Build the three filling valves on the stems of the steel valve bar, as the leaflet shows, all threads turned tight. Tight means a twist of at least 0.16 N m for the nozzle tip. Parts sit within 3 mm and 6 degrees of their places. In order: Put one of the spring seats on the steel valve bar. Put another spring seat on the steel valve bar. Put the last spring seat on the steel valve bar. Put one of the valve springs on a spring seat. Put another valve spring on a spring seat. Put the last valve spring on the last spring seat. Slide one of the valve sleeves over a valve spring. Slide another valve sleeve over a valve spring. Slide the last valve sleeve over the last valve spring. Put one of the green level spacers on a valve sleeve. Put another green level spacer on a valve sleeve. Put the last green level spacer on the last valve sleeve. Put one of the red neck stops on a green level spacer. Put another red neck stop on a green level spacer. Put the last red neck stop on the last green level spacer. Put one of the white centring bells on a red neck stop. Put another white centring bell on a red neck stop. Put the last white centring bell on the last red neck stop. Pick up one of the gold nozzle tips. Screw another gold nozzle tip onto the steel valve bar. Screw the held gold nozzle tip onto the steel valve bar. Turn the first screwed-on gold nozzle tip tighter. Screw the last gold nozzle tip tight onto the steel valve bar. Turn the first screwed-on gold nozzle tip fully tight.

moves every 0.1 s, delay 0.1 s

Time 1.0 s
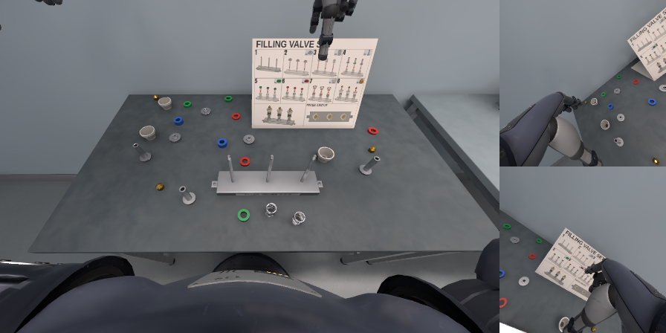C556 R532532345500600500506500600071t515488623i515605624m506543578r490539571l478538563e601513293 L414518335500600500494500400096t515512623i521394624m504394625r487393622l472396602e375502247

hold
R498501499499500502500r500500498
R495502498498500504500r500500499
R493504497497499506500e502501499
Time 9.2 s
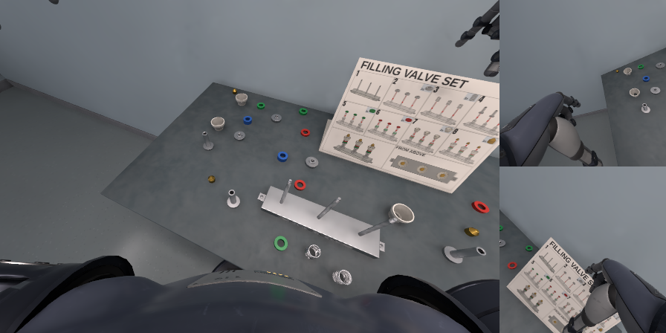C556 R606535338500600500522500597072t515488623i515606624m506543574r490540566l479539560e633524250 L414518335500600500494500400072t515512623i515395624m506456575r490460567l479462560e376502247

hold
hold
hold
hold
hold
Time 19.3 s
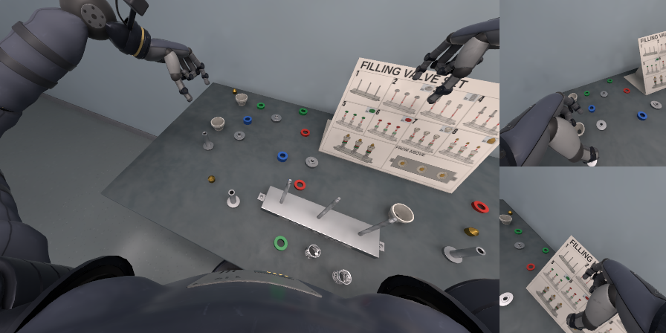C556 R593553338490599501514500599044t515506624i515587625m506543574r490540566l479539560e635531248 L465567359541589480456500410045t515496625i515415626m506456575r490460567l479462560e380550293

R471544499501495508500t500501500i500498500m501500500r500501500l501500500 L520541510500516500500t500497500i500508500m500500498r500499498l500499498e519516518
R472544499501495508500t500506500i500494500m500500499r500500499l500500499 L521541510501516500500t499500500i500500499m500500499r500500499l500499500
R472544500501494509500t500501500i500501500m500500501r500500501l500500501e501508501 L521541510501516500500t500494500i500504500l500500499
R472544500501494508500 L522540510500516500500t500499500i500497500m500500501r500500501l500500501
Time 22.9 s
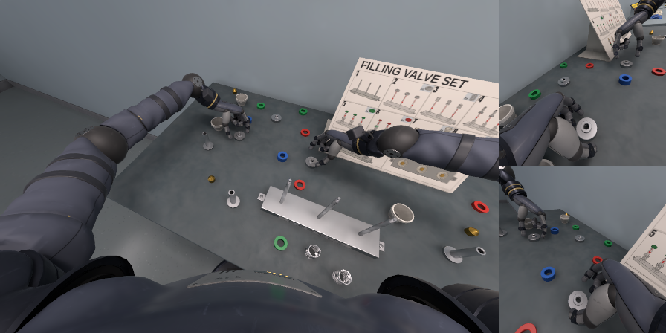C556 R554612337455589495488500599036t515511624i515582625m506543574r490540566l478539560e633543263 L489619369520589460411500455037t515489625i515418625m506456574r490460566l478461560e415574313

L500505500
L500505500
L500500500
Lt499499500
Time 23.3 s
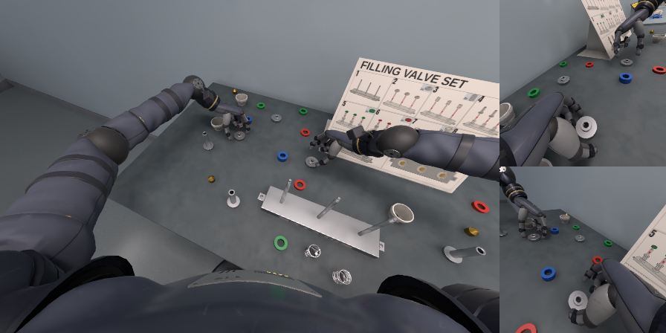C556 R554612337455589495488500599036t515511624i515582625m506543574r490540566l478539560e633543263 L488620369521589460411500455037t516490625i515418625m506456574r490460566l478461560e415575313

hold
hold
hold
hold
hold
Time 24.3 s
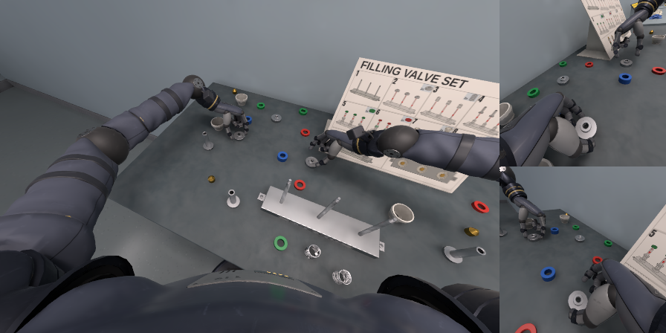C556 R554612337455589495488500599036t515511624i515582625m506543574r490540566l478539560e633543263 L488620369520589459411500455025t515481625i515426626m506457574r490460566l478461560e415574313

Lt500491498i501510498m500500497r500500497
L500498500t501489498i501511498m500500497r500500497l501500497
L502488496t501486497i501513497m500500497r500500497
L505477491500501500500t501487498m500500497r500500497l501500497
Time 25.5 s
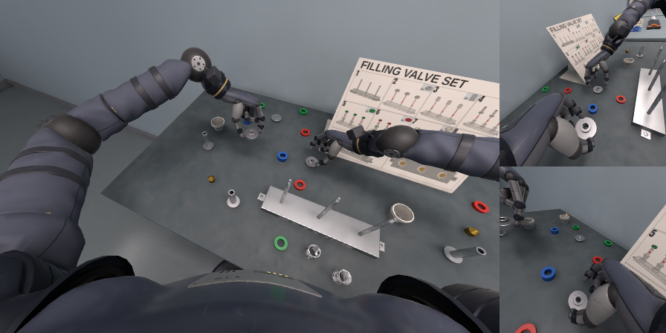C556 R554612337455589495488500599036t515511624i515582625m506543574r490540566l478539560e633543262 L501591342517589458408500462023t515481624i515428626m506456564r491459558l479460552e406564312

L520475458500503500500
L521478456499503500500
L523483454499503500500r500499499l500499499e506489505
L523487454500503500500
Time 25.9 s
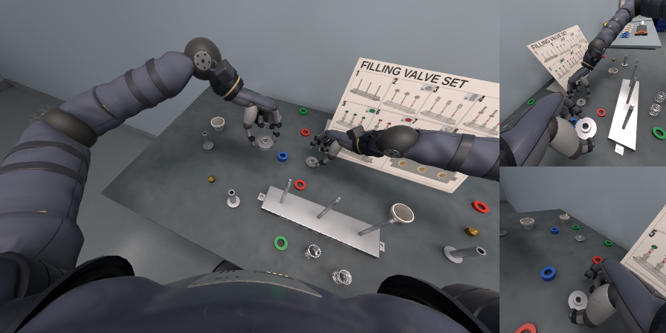C556 R554612337455589495488500599036t515511624i515582625m506543574r490540566l478539560e633543263 L510581324515589457406500466024t515481624i515428625m506455563r490458557l478459551e407560313

L523492453500503500500
L522495454
L518498462499502499500
L512499474
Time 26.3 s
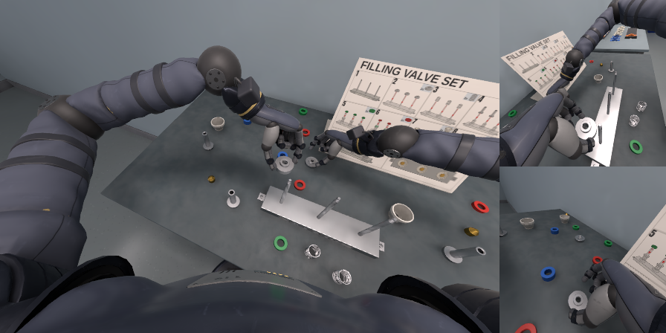C556 R554613337455589495488500599036t515511624i515582625m506543574r490540566l478539560e633543263 L520578304514589457405500469024t515481624i515428625m506455563r490458556l478458551e412557316

L506499487500501500500
L502499496
hold
hold
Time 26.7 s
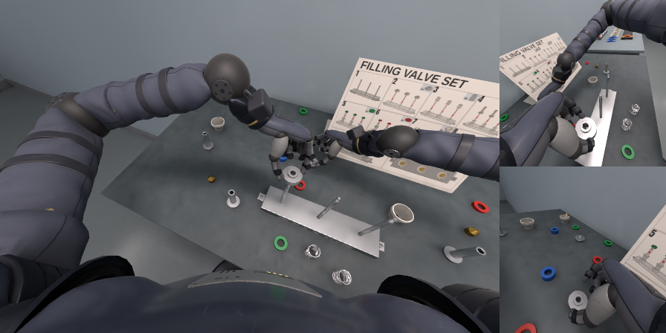C556 R554613337455589495488500599036t515511624i515582625m506543574r490540566l478539560e633543263 L523578299513589456404500470024t515481624i515428625m506455563r490458556l478458551e415556317

R500507498 L499505500
R501515497t500501500i500499500 L499511499
R501518498t500506500i500495500m500500499r500500499l500500499 L500515499
R500515500500500501500t500503500i500497500m500500501r499500500l501500500 L500517500
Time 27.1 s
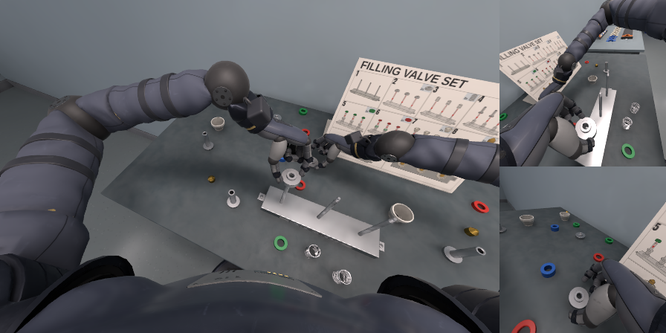C556 R555618337455589495488500599034t515513624i515580625m506543574r490540566l478539560e633545263 L523582298513589456404500470024t515481624i515428625m506455563r490458556l478458551e415559317

R500509500t500510500i500494500 L500523500e496511497
Rt500504500m500500501 L500529500e495514496
Rt500504500i500496500 L499535499e497518495
Rt500500499i500499500r501500500 L500539500e496522494
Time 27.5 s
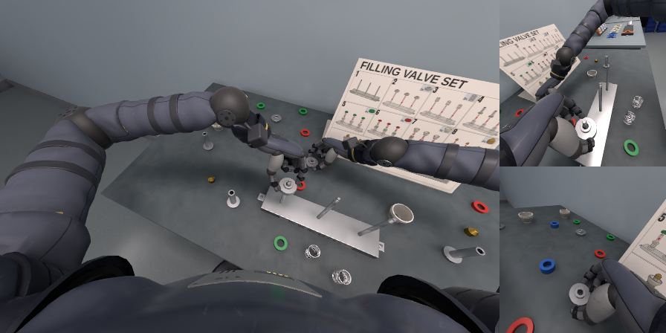C556 R555620337455589495488500599026t515519625i515576625m506543575r489540566l479539560e633546264 L523592299513589456404500471024t515481624i515428625m506455563r490458556l478458551e414563315

Rt500505499i500494499m500500498r501500499l500500499 L500541500e497520494
Rt501510498i501490498m500500497r500500497l500500497 L500539500t503486497r500499500
Rt501513498i501488498m500500497 L499532500
R500498499m500500497r500500497l501500497 L500524500t501490498i501509498
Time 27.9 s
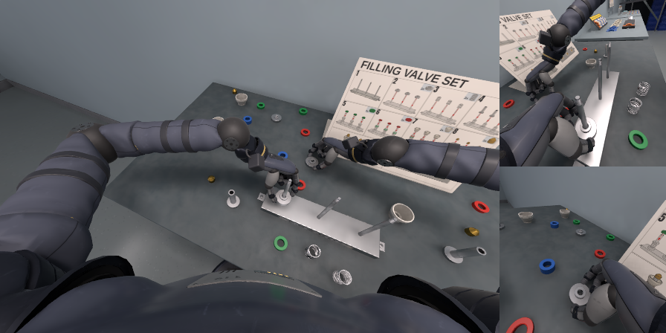C556 R555620337455589495488500599024t515520624i515574625m506543572r490540564l479539558e633546264 L523609298513589456404500471024t515480624i515428625m506455563r490457556l478458551e413572313

R500490497500496500500t501513498i501488498m500500497r500500497 L500513499t499497500i500503500
R502481492500492500500m500500497l501501498e505494487 L500503499t499501500i500499500r500501500
R507475480500488500500m500500497r500500497l500500498e508501474 Lt499502500i500498500
R510472468500484500500e511504462 Lt500503500i500497500
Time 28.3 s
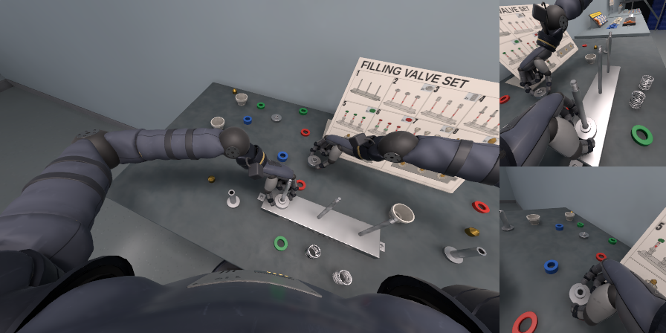C556 R555615334455589491481500598023t515521624i515574625m506544569r490540561l479540555e634544261 L523614298513589456404500470026t515482624i514426626m506455563r490458556l478458551e413575311

R511470462500482500500m500500497r500501497l500500498 Lt500504500i500497500
R511470461500482500500 L500499500t500507500i500493500m500501505r500501504l500502504
R511470462500482500500t500512498m500500497r500501498l500501498 L499492505500497500500t500505500m500500506l500501503
R511470462500482500500 L500486512500494500500m500500506r500501507l501502506
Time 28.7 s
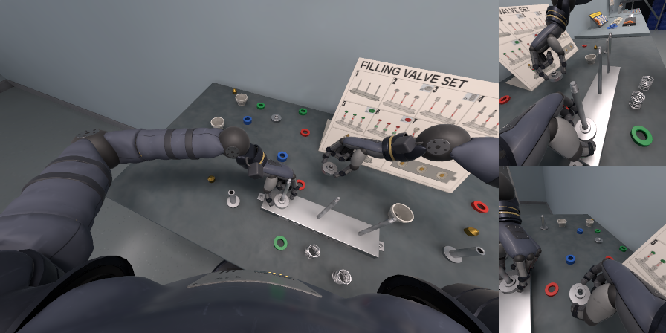C556 R561601315460589479454500589023t515521624i515574625m506544565r490541558l479540552e638547240 L523613299514589456405500469035t514488624i514419626m506456567r490459559l478459553e412575312

R511471461499482500500m500501498r500501498l500501499 L501488527500491500500i501499500m500500506l500500503
R511471461499482500500 L501494541500489500500t501500500m500501505r500501504l500500503
R511471462499482500500 L501496549500488500500r500500502l500500502
R511472462499482500500m500501499r499501499l500501499 L501497550500488500500r500500502
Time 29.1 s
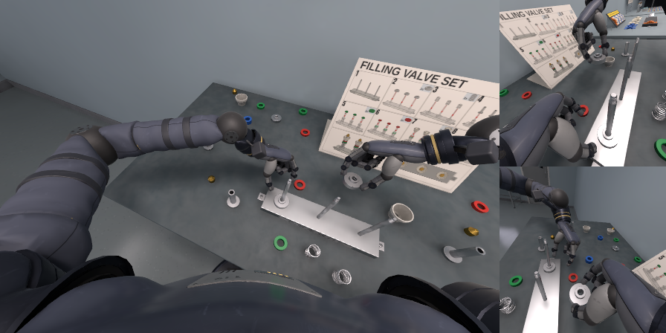C556 R566588298467589470432499573024t515520624i515574625m506545563r490542556l478541551e638550227 L523609315521589459411500455036t515489624i515418626m506457574r490460565l478460557e412572312

R511473462499482500500 L502496550501487500500l501501502e505494504
R511476463499482500500e498509486 L502497550501487500500e507493505
R510481466499482500500e498509491 L502497551500487500500e508494505
R509487471498483500500 L502498551500487500500e512495506
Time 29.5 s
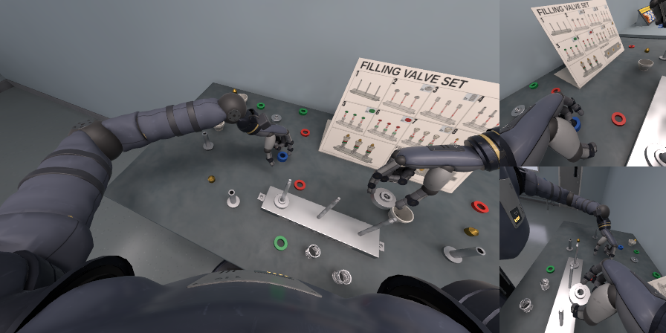C556 R570579284474590464417499556024t515520624i515574625m506545562r490543556l478542551e637553221 L524608335527589463420500440036t515489624i515418626m506457574r490460566l479461559e414570314

R506496480498487500500 L501499551501487500500
R503504489499491500500 L501500550501487500500
R502505495499495499500 L502501550501487500500
R501501499499498499500 L502503550501487500500
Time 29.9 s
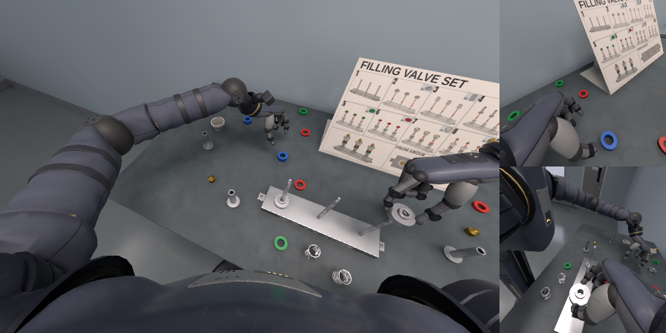C556 R573578276481589459408499540024t515520624i515574625m506545562r490543556l478542551e637555219 L525608357534589469433500426036t515489624i515418626m506457574r490460566l479461559e420569316

L502505550501487500500
R500500500 L502506550500487500500e526495506
L502507549500487500500
L502507547501487500500
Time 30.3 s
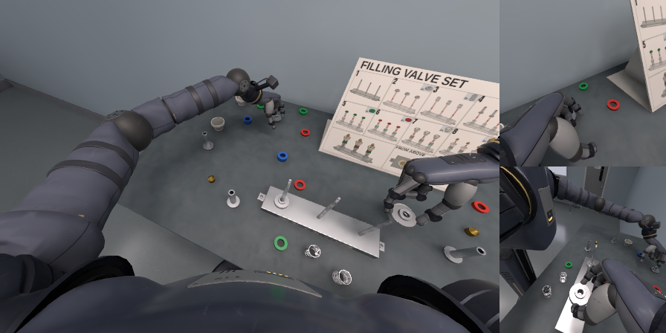C556 R573578276482589458408500539024t515520624i515574625m506545562r490543556l478542551e637554220 L526610379539589475448499415036t515489624i515418626m506457574r490460566l479461559e431568319

L502506538501490500500
L502505527501493501500
L501503514501496501500
L500500504501498500500
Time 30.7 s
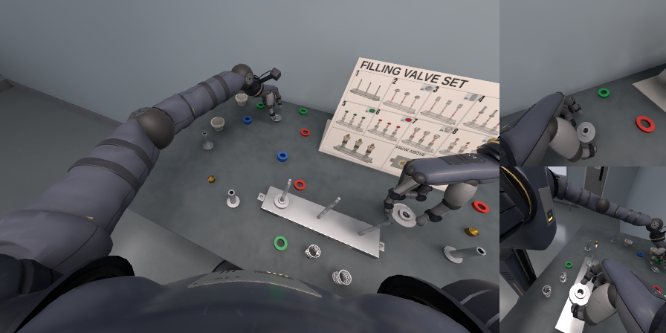C556 R573578276482589458408500539024t515520624i515574625m506545562r490543556l478542551e637554219 L527612394541589481459499409036t515489624i515418626m506457574r490460566l479461559e444567320

R499499500
hold
hold
hold
hold
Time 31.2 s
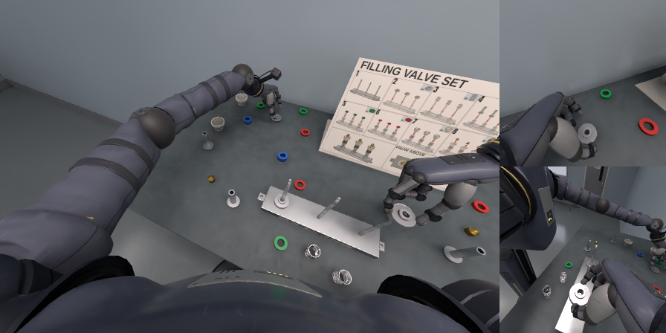C556 R573578276482589458408500540024t515520624i515574625m506545562r490543556l478542551e637554220 L527612394542589482460500408036t515489624i515418626m506457574r490460566l479461559e445567320

R500500499
hold
hold
hold
R500505500 L499508500
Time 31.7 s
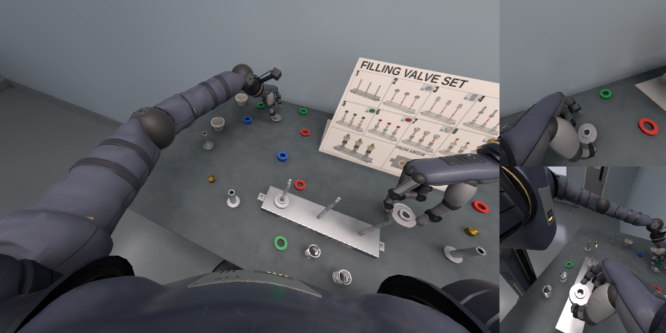C556 R573578276482589458408500539024t515520624i515574625m506545562r490543556l478542551e637554219 L527612394542589482460500408036t515489624i515418626m506457574r490460566l479461559e445567320

R500511500 L499516500501500500500
R500514500 L499518500t500495500i500504500
R500517500 L500515500t500497500i500503500
R500524500 L500510500t500489500i500510500
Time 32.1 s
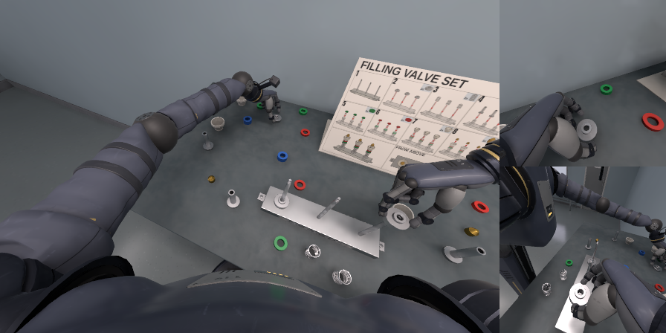C556 R573584276482589458408500539024t515520624i515574625m506545562r490543556l478542551e637555218 L527619395542589482460500408032t515486624i515421626m506457574r490460566l479461559e446571319

R500531499 Lt500497500i500503500
R500535500 Lt500492499i500508499m500500498r500500498l500500499
R500538500 Lt500500499i500503499m500500501r499500500l500500501
R500539500 Lt500495499i500508499m500500499r500500499l500500499
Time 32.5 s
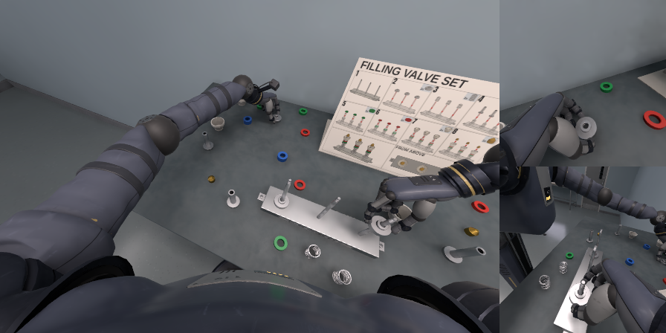C556 R573597276482589458408500539024t515520624i515574625m506545562r490543556l478542551e637554217 L527620395542589482460500408024t515481624i515426625m506457573r490460565l479461559e446571319

R500538500501500500500 Lt500490499i501512498m500500497r500500497l500500497
R500531500e501500503 Lt501487498i501513497l501500497
R499522499t501509499i501491499e500502505 L500498499500501500500t501486498i501513498m500500497r500500497l501499497
R499511500t500503500i500497500 L500490495500504500500m500500497r500500497l501499498
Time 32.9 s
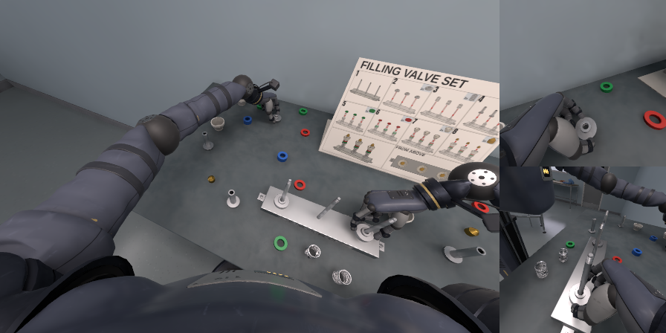C556 R573613276482589458408500539024t515520624i515574625m506545562r490543556l478542551e637553220 L527620394542589482460500408023t515481624i515428625m506457570r490460562l479461556e446571319

Rt500499500i500501500 L502481490500508500500m500500497l500500498
Rt500498500i500502500 L504477477500512500500i502514497m500500497r500500497l500500498e485491502
R500499499t500497500i500503500 L508476463500515500500
Rt500496500i500504500 L508477456500516500500m500500497r500499497l500499498
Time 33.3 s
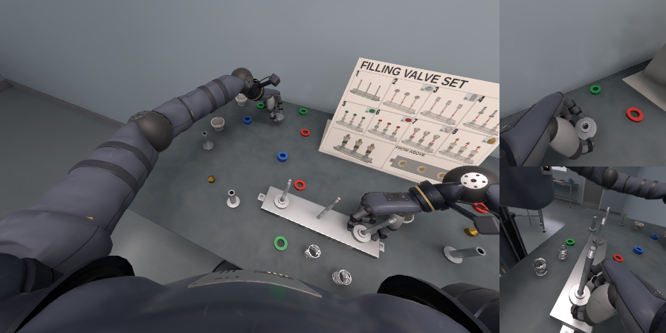C556 R573614276482589458408500539028t514518625i515577625m506545562r490543556l478542551e637553220 L529612385538589476445500416023t515481624i515428626m506457566r490460559l479460553e440569320

R500499500500501500500t500493500i500506500m500499505r500500503l500498504 L509477455499516500500
R500496500500504500500i500504500m500498507r500499503l500499503 L509477456499517500500
R501491500500508500500m500499508r500498507l501498505 L510477456499517500500i502513497m500499499r499499499l500499499e490493500
R501486499500513500500m500500506r500499503l501499503 L510476455500517499500e492492501
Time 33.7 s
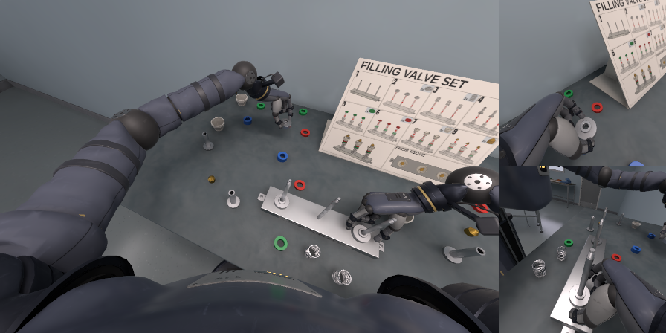C556 R573613276480589459410500543036t514512625i515582625m506544568r490542558l478540553e637554218 L532603368532589468429500430023t515481624i515428626m506457564r490459557l478459552e435568319

R501483498500517500500t501506500i500496500m500500505r500499507l501499505 L510476454500517499500
R502482498500518500500t501506500i500495500 L509477454499517500500m500499499r500498499
R503482499500518500500i500495500 L509477455499517500500
R505483500500518500500r500500501 L510477456499517500500
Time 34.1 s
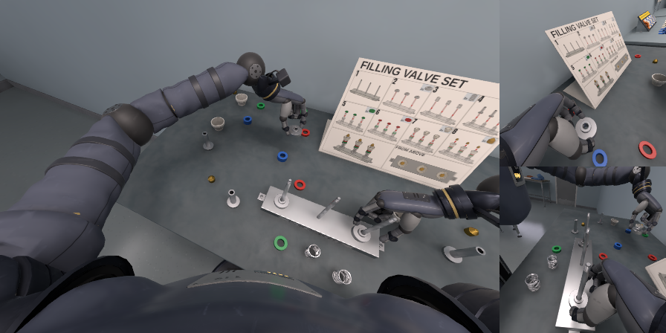C556 R574605276469589467426500567029t515517625i515577625m506543574r490540566l479539559e632558203 L536592345522589461412501452024t515481624i515428625m506455563r490457556l478458551e433564320

R507484500500518500500t500506499i501493499m500500499r500500498l500500499e486508472 L510477455499517500500
R510484500500518500500t500501500i501498500m500500501r500500499l500500501e485509475 L510477455500517500500
R513485501500518500500i500501500r500500501e485509477 L510478455500517500500
R518486502500518500500m500500501r500500501 L510480454499517500500
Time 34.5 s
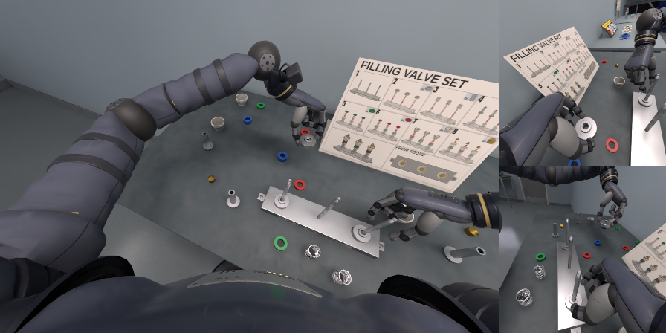C556 R577599276462589475444500583024t515519624i516573625m506543574r490540565l478539559e627560194 L540584328513589457404501473024t515481624i515428625m506455563r490457556l478458551e436562321

R524488504500518500500 L510482453499517500500e516492502
R534491506499518500500 L510486452500517500500e519491502
R542493507499517500500 L511490452500517500500
R548495508500517500500 L511496451500517500500
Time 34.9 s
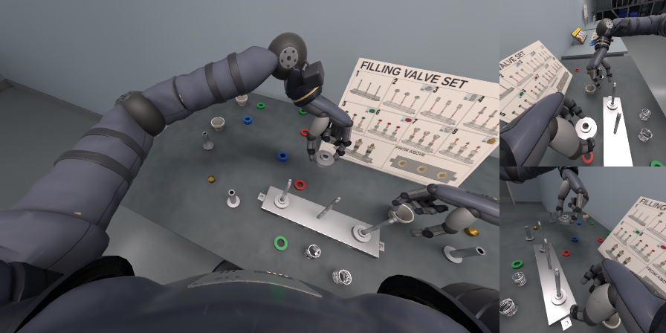C556 R589594279457589486469500595026t515518625i515576625m506543575r490540566l478539560e622562186 L544577307501589455400500498024t515481624i515428625m506455563r490457556l478458551e443559322

R550496509500517500500e497501495 L510501453499517500500
R551496509500518500500e499501499 L508504462499514500500
R550495510500518500500e502499503 L505505474500509500500
R550495510500517499500e504496504 L502503487500504500500
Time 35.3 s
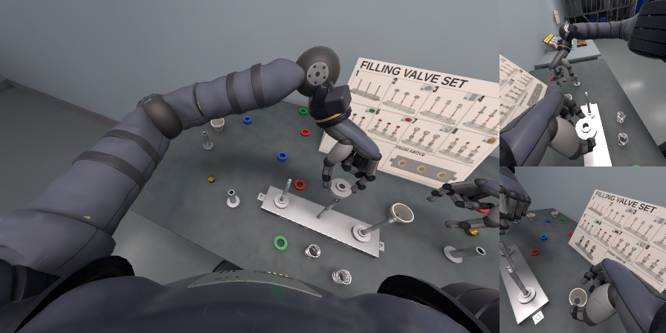C556 R614591284454589499498500600026t515518625i515576625m506543575r490540566l478539560e620562184 L547578288490589456402500522024t515481624i515428625m506455563r490457556l478458551e453560321

R549495509500517499500e504497504
R549496509500517499500e505497506
R550495510500517499500e507496509
R550495510500518500500
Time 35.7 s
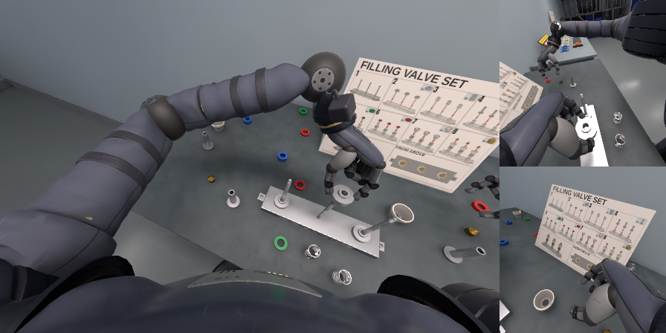C556 R633590288455589509520500598026t515518625i515576625m506543575r490540566l478539560e622561186 L548578287490589456403500523024t515481624i515428625m506455563r490457556l478458551e454560321

R549496510500518500500 L500500500
R549496510500517499500
R548495512500516499500
R547496516500515499500e513495522
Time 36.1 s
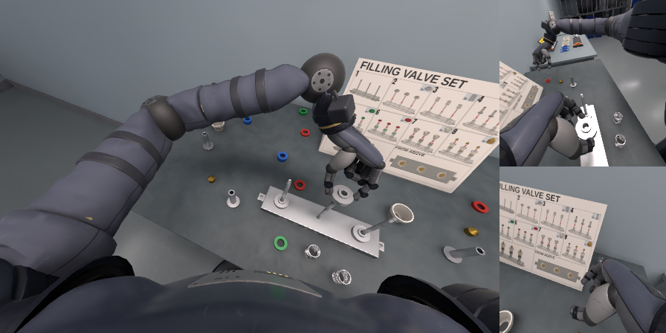C556 R658588293459589522547500588026t515518625i515576625m506543575r490540566l478539560e627557193 L548578287490589456403500523024t515481624i515428625m506455563r490457556l478458551e454560321

R546497520500513499500
R540498528500508499500
R533501536
R525509542500501499500
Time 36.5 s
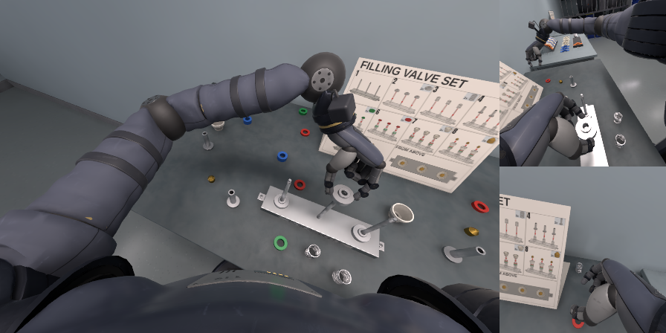C556 R674587303462589527558500581026t515518625i515576625m506543575r490540566l478539560e632555203 L548578287490589456403500523024t515481624i515428625m506455563r490457556l478458551e454560321

R518517545500502499500
R513524544500504499500
R511528542500505499500
R509530541500506499500
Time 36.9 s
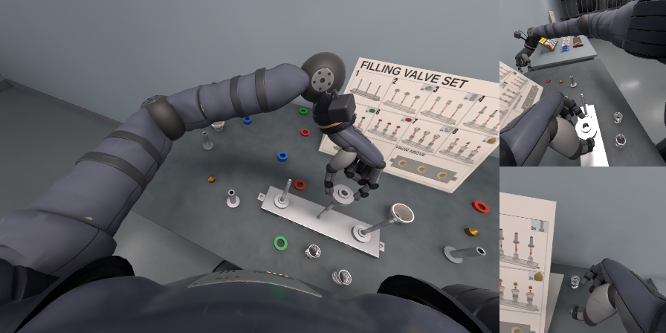C556 R683596324464589528562500578027t515518625i515576625m506543575r490540566l478539560e638550227 L548578287490589456403500523024t515481624i515428625m506455563r490457556l478458551e454560321

R508530539500506499500
R506525531500505499500
R504518522500504499500
R502510511
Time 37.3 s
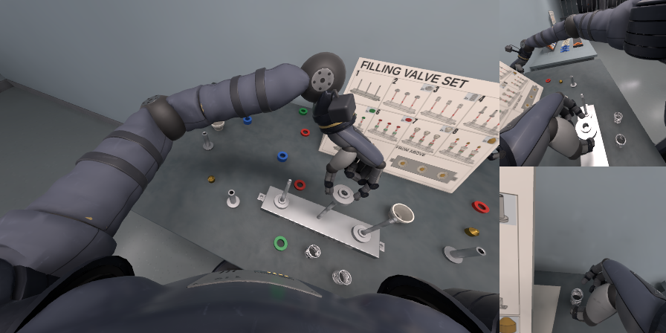C556 R686606336466589530567500574027t515518625i515576625m506543575r490540566l478539560e638549240 L548578287490589456403500523024t515481624i515428625m506455563r490457556l478458551e454560321

hold
R499500500
R499500500500501500500
hold
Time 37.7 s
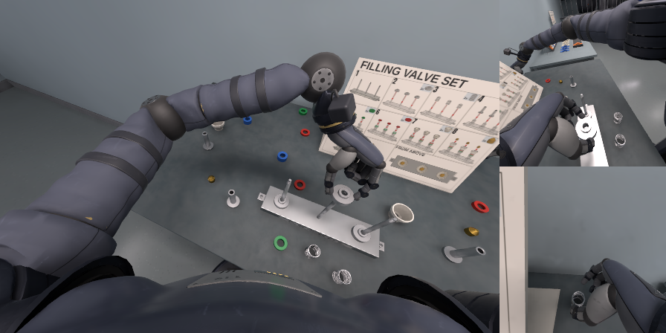C556 R686607338467589531568500573027t515518625i515576625m506543575r490540566l478539560e638549245 L548578287490589456403500523024t515481624i515428625m506455563r490457556l478458551e454560321

hold
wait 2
R499498500
hold
hold
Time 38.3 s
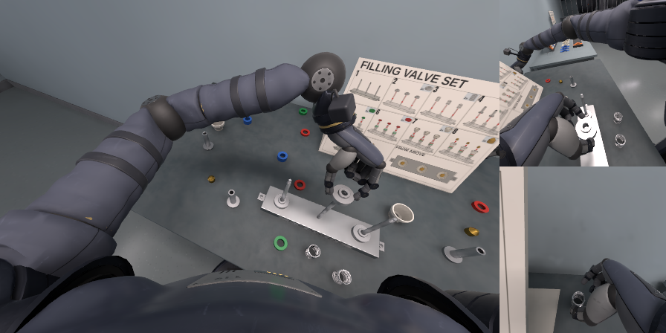C556 R686607338467589531569500573027t515518625i515576625m506543575r490540566l478539560e638549244 L548578287490589456403500523024t515481624i515428625m506455563r490457556l478458551e454560321

hold
R500509500 L500505500
R500518500t500501500 L501511500500500501500t502486497
R500522500t500506499i500496500m500500499r500500499l501500499 L501515501
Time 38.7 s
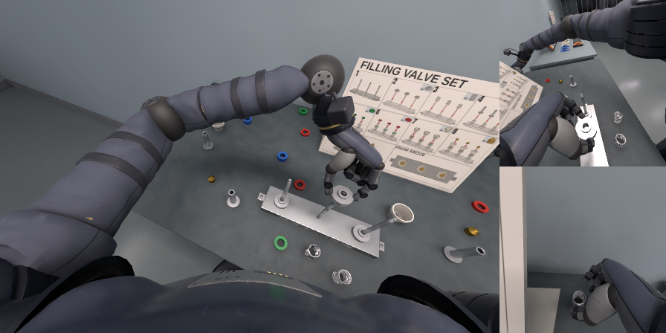C556 R686610339467589531569500573026t515518625i515576625m506543575r490540566l478539560e638549245 L548580287490589456403500523024t515481624i515428625m506455563r490457556l478458551e454561321

R500520499t500504500i500497500r501500500l501500500 L501517501
R500512499t500510500i500490500r501500500 L500524500
Rt500502500i500498500r499500500 L499531499t502487498
Rt501507499i501493499m500500498r499500498l500500498 L499536500e495518496
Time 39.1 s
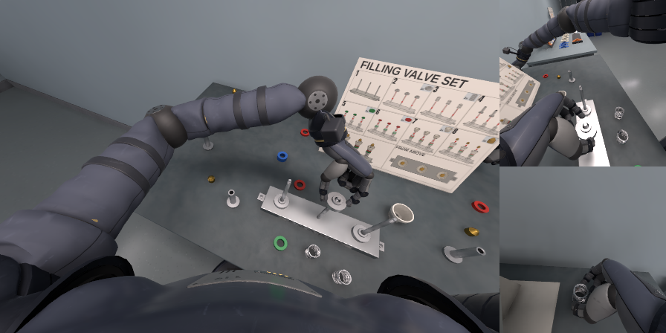C556 R686617338467589531569500573016t515525624i515569625m506543574r491540566l479539560e637551247 L548589287489589456403499523024t515481624i515428625m506455563r490457556l478458551e453565320

Rt500501500i500499500m500500501r499500500l500500499 L499538500e494517496
Rt500505499i500494499m500500499r500500499 L500539500
Rt501510498i501490498m500500497r500501498l500501498 L500537500
Rt501512497i502488497r500500497l501500497 L499530500
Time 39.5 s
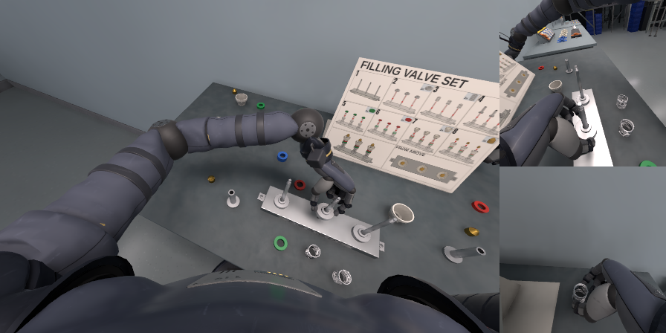C556 R686617338467589531569500573014t515527624i515568625m506543573r490540565l479539559e637551247 L548606287489589456403499523024t516481624i515428625m506455563r490457556l478458551e452574318

R499497500500499500500m500500497r500500497l501500497 L499522500t501490498i501510498
R500487500500496500500t501512497i501488497m500500497r500500497l501501498 L499512500t500497500i500503500
R500474499500492500500m500500497r500500497l500500498 Lt500501500i500499500
R497462496500487500500m500500497l500500498 Lt500502500i500498500
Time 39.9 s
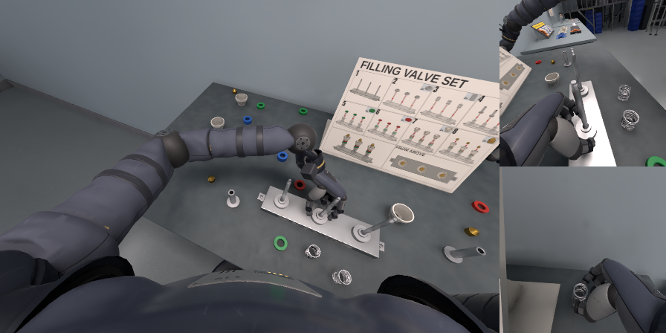C556 R686613338466589530566500575013t515528624i516567625m506543568r490540561l479540555e637551247 L548614287489589456403499523025t515481624i515427626m506455563r490457556l478458551e451579316

R493456490500483500500m500500497r500501497l500500498 Lt500503500i500497500
R488459480500481500500 Lt500504500i500496500
R483466471500481500500m500501497r500501498l500501498 L500497500t500506500i500493500m500501505r500502504l501502502
R479474463500481500500 L500487499m500501506r500501503l501502503
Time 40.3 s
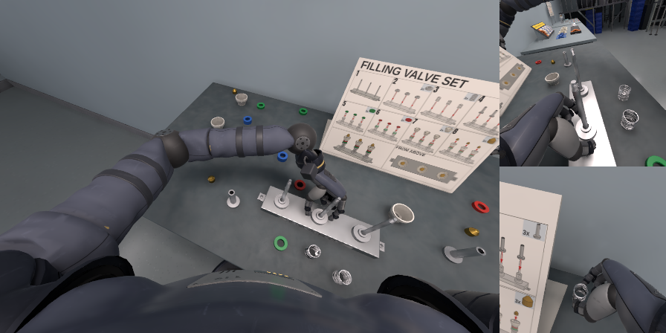C556 R682594330459589519542500591013t515527624i515567625m507544564r490541558l478540553e638548241 L548614287489589456403500523033t515486624i515422626m506455564r490457557l478459552e451579316

R475479459500482501500r500501498 L500475499500498500500m500500506r500502507l500502506
R473482457500482501500 L500461500500497500500m500500506r500500504
R472482458500482501500m500501499r500501499l500501499e498509466 L499451500500496500500m500500505r500500504e499472509
R470482461500482501500 L499448500500496500500m500501504r500500502l501500502e499468509
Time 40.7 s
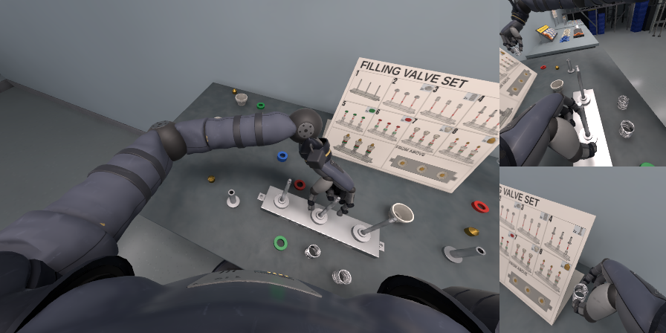C556 R670586311456589508516499599013t515527624i515567625m507545563r490542556l478541551e638550225 L548598287491589456402500519037t515489624i515418626m506456572r490459563l478461557e451571319

R467482464500481501500 L497448501500495500500r500500502
R463482468499481501500 L490449503500495500500m500500501l501500502
R459481474499481501500 L481452506500495500500r500501501l500500501
R454480480499481500500 L470461510500495500500r500501501
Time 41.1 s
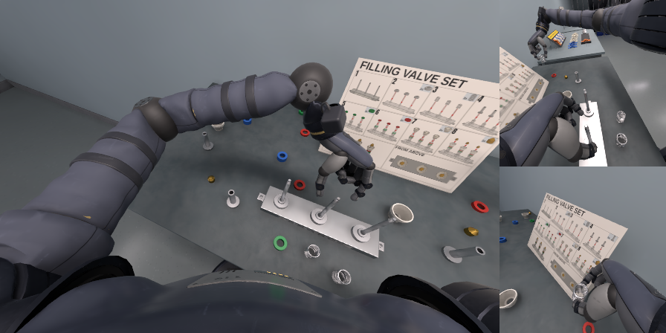C556 R657579298455589497492499600014t515527624i515567625m506545562r490542556l478542551e636553216 L545579288494589455401500512037t515489624i515418626m506457574r490459565l479461559e449562321

R451481485500480500500e498505492 L460470514500495500500r500501501
R449481491500481501500e499505497 L454479516499495500500
R448481497499482501500 L452485516499496500500
R447483500499482501500 L451488516500496500500e452498491
